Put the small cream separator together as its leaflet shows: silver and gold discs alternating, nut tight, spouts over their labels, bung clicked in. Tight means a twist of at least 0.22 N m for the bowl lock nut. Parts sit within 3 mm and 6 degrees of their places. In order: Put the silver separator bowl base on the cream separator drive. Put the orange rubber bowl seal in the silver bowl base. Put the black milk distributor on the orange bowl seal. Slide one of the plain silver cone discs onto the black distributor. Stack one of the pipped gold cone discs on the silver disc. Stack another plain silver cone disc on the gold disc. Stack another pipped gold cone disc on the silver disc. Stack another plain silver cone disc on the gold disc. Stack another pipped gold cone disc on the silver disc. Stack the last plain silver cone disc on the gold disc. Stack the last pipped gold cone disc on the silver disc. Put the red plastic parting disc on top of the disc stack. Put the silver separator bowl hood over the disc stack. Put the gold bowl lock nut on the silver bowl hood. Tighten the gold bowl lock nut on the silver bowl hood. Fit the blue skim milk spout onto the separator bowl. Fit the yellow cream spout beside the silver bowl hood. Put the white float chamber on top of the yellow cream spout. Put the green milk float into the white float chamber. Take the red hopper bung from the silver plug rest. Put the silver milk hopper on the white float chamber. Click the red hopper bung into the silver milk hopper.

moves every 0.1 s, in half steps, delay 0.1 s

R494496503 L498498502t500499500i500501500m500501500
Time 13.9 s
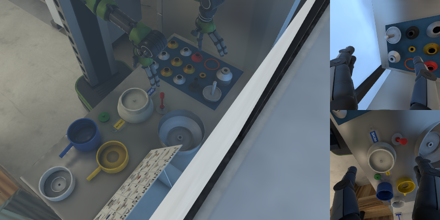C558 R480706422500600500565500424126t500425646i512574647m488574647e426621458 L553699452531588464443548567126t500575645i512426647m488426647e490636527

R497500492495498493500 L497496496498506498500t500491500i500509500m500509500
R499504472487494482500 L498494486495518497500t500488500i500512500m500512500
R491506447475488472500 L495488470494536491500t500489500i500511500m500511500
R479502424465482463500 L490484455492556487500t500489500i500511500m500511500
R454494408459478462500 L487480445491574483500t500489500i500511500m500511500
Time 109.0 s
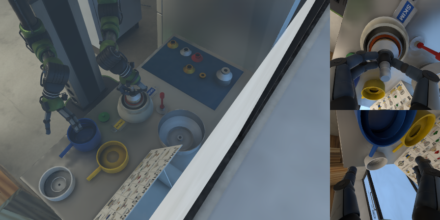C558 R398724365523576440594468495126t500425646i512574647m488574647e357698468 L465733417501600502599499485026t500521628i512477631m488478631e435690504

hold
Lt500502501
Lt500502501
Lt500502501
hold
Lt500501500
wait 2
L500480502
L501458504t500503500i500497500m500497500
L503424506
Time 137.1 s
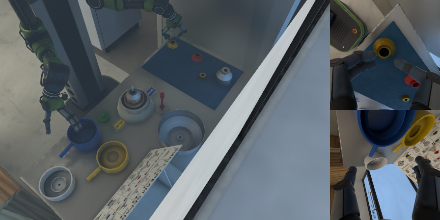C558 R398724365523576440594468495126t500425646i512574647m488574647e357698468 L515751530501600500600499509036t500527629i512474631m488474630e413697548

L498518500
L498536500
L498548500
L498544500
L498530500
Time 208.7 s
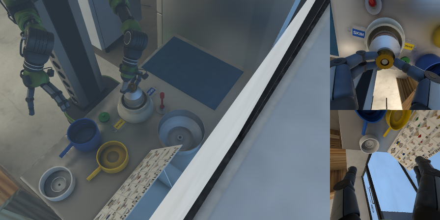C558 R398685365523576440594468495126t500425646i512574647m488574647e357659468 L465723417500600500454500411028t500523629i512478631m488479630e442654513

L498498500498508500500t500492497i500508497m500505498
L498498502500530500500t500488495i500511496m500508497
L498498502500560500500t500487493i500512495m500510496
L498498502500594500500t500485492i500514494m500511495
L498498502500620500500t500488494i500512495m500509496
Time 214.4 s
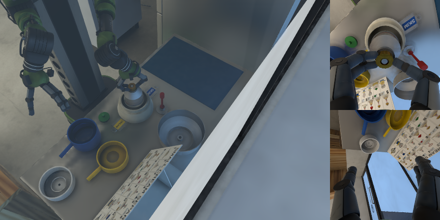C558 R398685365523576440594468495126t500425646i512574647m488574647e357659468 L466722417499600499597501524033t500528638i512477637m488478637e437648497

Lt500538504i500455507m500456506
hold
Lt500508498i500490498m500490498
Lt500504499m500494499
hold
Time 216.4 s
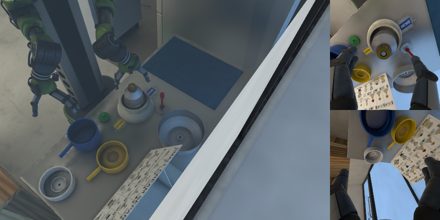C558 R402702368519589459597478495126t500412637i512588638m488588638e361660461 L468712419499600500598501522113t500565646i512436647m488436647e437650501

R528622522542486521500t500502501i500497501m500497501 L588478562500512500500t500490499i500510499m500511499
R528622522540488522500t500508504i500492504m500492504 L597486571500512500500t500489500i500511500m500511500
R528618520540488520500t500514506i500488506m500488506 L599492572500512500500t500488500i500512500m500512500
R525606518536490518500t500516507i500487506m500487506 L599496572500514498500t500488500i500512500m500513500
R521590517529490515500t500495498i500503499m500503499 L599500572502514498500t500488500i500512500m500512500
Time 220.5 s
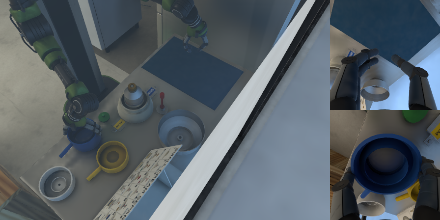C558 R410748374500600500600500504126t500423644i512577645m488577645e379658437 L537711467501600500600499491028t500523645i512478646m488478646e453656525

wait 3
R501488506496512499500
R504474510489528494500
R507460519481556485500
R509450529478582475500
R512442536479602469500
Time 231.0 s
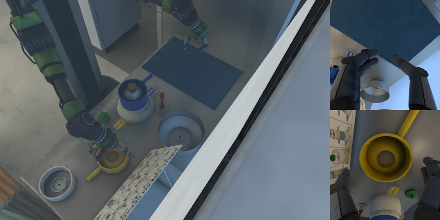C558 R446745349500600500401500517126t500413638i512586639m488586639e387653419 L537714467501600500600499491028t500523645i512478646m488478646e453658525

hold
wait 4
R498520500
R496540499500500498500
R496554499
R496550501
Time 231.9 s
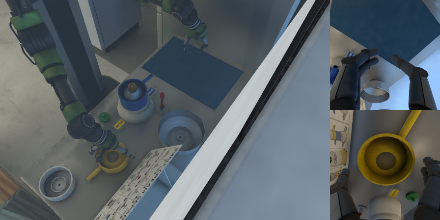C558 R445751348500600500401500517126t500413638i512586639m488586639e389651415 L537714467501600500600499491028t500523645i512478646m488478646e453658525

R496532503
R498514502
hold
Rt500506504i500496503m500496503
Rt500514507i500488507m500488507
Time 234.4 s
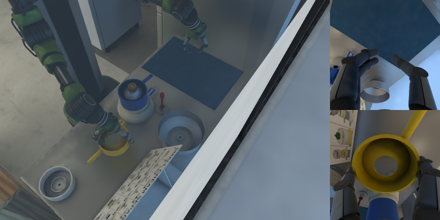C558 R450730364501600499401501514126t500424645i512576646m488576646e380660436 L537714467501600500600499491028t500523645i512478646m488478646e453658525

R527412599502494502500
R529418603502494502500
R530424608500494500500
R533434614500492500500
R532446618500492500500
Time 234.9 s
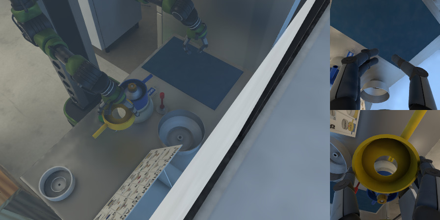C558 R456712385500600499401500510126t500424645i512576646m488576646e374662447 L537714467501600500600499491028t500523645i512478646m488478646e453658525

R532462620502492500500
R532474616502494500500
R530490604502494500500
R525500589502494500500
R518506568
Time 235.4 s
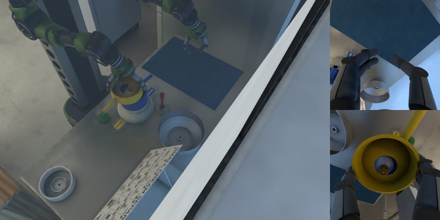C558 R463706409500600499400500505126t500424645i512576646m488576646e370663452 L537714467501600500600499491028t500523645i512478646m488478646e453658525

R512506547
R506504525
R502502512
hold
hold
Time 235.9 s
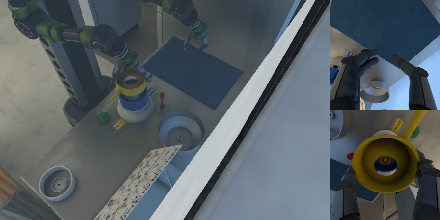C558 R465707417500600500400500504126t500424645i512576646m488576646e369663453 L537714467501600500600499491028t500523645i512478646m488478646e453658525

hold
hold
hold
R496498499
hold
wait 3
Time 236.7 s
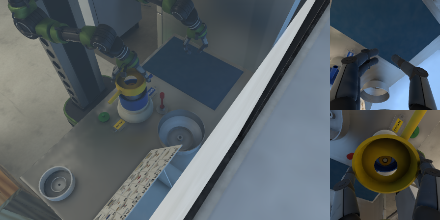C558 R465707417500600500400500504126t500424645i512576646m488576646e369663453 L537714467501600500600499491028t500523645i512478646m488478646e453658525

R500522500497498496500
R500544500497498494500
R498554500
R498544500
R498532502
R498524502t500504501i500497501m500497501
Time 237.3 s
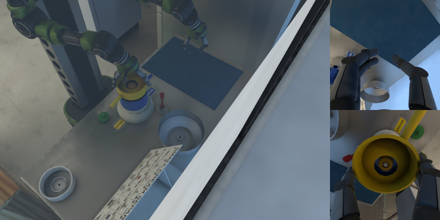C558 R465716417502600499400502503126t500424645i512576646m488576646e368663454 L537714467501600500600499491028t500523645i512478646m488478646e453658525

R498514502t500501500i500499500m500499500
R498506500t500499500i500501500m500501500
Rt500498499i500502499m500502499
Rt500497498i500504498m500504498
Rt500496497i500504497m500504497
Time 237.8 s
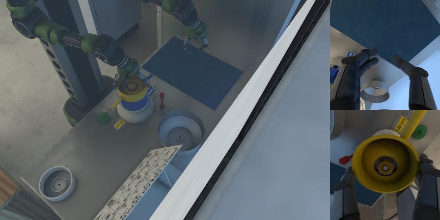C558 R465718417503600499400503503126t500421644i512578645m488578645e368663454 L537714467501600500600499491028t500523645i512478646m488478646e453658525

Rt500494496i500505497m500505497
hold
hold
Rt500499500m500501499
hold
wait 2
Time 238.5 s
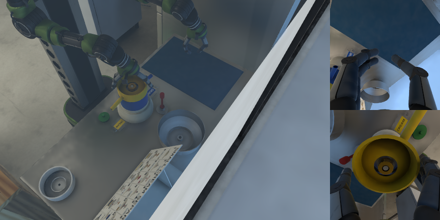C558 R465718417503600499400503503126t500415640i512583642m488583641e368663454 L537714467501600500600499491028t500523645i512478646m488478646e453658525

hold
R496482499t500497498i500503498m500503498
R490464491498504500500
R472450466500512500500t500498498i500503498
R451452439500522500500
R431470414500530500500
R418492400500534502500
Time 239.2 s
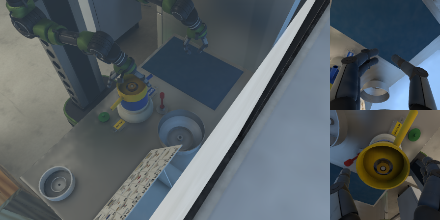C558 R460711410503600499401503511126t500413638i512586640m488586639e365663455 L537714467500600500600500491028t500523645i512478646m488478646e453658525

R413512393500536502500
R415522391500536502500
R415530393500536502500
R417534394498536502500
R417538394498536502500
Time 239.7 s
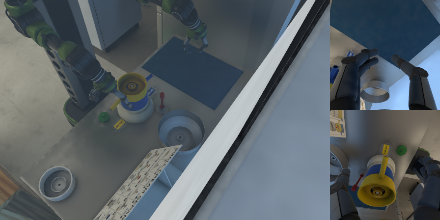C558 R443714387502600500407502536126t500413638i512586640m488586639e365663455 L537714467501600500600499491028t500523645i512478646m488478646e453658525

R418540396498536500500
R418542396498536500500
R418546396498534502500
R418548396498534502500
R418548396500534502500
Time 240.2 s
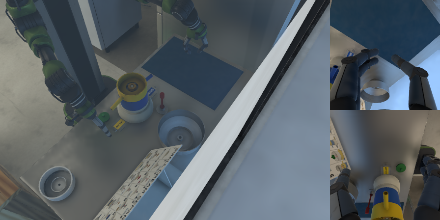C558 R425723364501600499420501559126t500413638i512586640m488586639e368663449 L537714467501600500600499491028t500523645i512478646m488478646e453658525

R418548398500536500500
R420550398500536502500
R420552398498534502500
R420552398498534502500
R421552402498534500500
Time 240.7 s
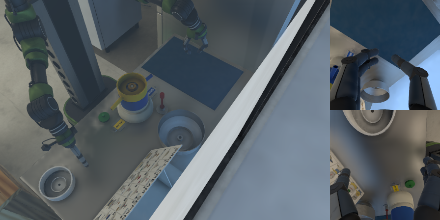C558 R408734342501600500438500578126t500413638i512586640m488586639e371661435 L537714467501600500600499491028t500523645i512478646m488478646e453658525

R425550405498532500500
R433544418498528500500
R444536430498524502500
R457526448498518502500
R469518463498514502500
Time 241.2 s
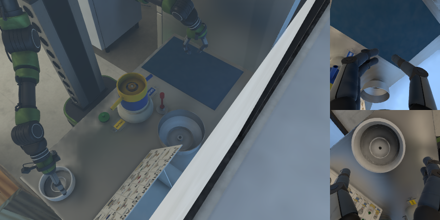C558 R393744323501600500456500590126t500413638i512586640m488586639e372655417 L537714467501600500600499491028t500523645i512478646m488478646e453658525

R483510481
hold
R498498500500500500500
R500496502
hold
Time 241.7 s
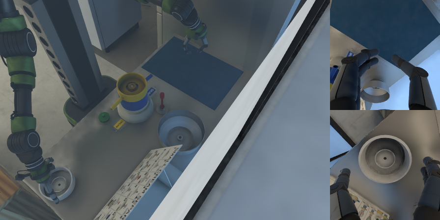C558 R390747320500600500460500592126t500413638i512586640m488586639e372653413 L537714467501600500600499491028t500523645i512478646m488478646e453658525

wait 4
R501496504
hold
hold
hold
R500520502
R502540502
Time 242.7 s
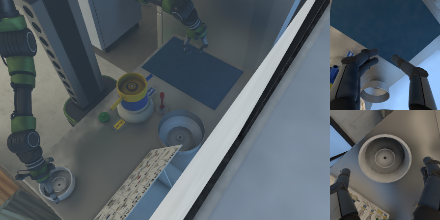C558 R391746320500600500460500592126t500413638i512586640m488586639e372653413 L537714467501600500600499491028t500523645i512478646m488478646e453658525

R502554502
R500550502
R498532502
hold
hold
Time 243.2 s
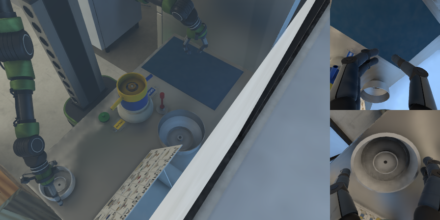C558 R391756319500600500460500592126t500413638i512586640m488586639e373648404 L537714467501600500600499491028t500523645i512478646m488478646e453658525

Rt500504503i500494504m500496503
Rt500512507i500486507m500488507
Rt500512507m500488507
Rt500512505i500487504m500488505
Rt500501500i500501500m500501500
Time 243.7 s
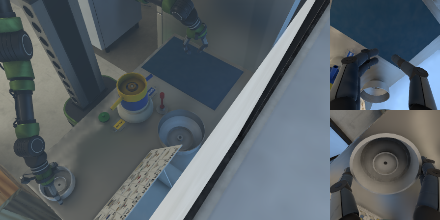C558 R391756319500600500460500592126t500421643i512577644m488578645e373648404 L537714467501600500600499491028t500523645i512478646m488478646e453658525

Rt500504502i500499501m500498501
Rt500508504i500496502m500495502
Rt500512505i500491504m500490504
Rt500511504i500490504
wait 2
R504486510500498500500
R511468518500496500500
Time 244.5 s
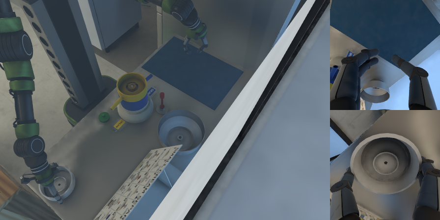C558 R391756320500600500460500592126t500423644i512576645m488576645e373648404 L537714467501600500600499491028t500523645i512478646m488478646e453658525

R527444538498488500500
R542424558498484500500
R553414576500478500500
R559412583500476500500
R561414585500474498500
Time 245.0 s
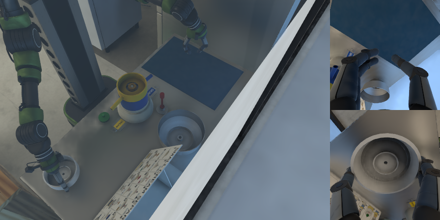C558 R400741331500600500449500586126t500423644i512576645m488576645e372659427 L537714467501600500600499491028t500523645i512478646m488478646e453658525

R563418587500472498500
R566422588502472500500
R568426590502472500500
R570428592502472500500
R571430594502470498500
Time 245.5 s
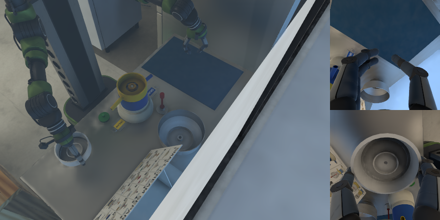C558 R414725350500600500433500574126t500423644i512576645m488576645e370662443 L537714467501600500600499491028t500523645i512478646m488478646e453658525

R573434595500470500500
R573438595500468500500
R575444597502468500500
R575448599502468498500
R576452601502468498500
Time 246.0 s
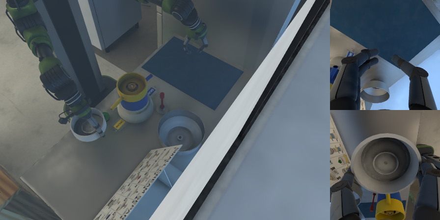C558 R429712370500600499418500557126t500423644i512576645m488576645e367663452 L537714467501600500600499491028t500523645i512478646m488478646e453658525

R576458603502468498500
R578462604502468500500
R581468606502466500500
R581474606502466500500
R581482606502466500500
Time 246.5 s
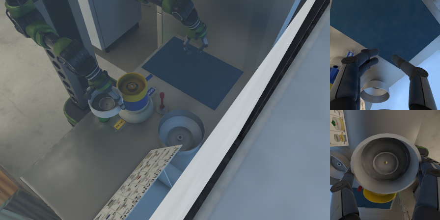C558 R446705392500600500406500535126t500423644i512576645m488576645e365663455 L537714467501600500600499491028t500523645i512478646m488478646e453658525

R578488602502468498500
R575496599502468498500
R566502588502472498500i500491504
R557504574502476498500
R544504555502482498500
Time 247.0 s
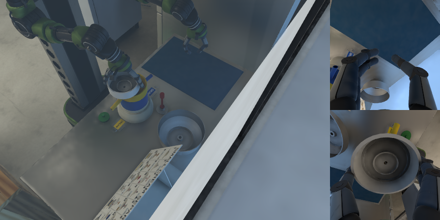C558 R461704412500600500401500514126t500423644i512576645m488576645e368663453 L537714467501600500600499491028t500523645i512478646m488478646e453658525

R531504539500488500500
R516504524500492500500
hold
hold
R498498502
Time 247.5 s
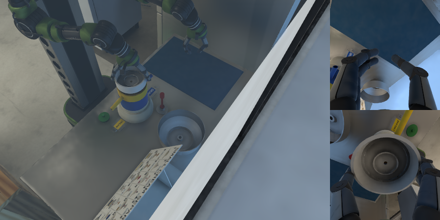C558 R466705417500600500400500508126t500423644i512576645m488576645e370663453 L537714467501600500600499491028t500523645i512478646m488478646e453658525

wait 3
R498498500
hold
hold
R498510498
R498520498500500502500
R498526498
R500522500t500507503i500493503m500495502
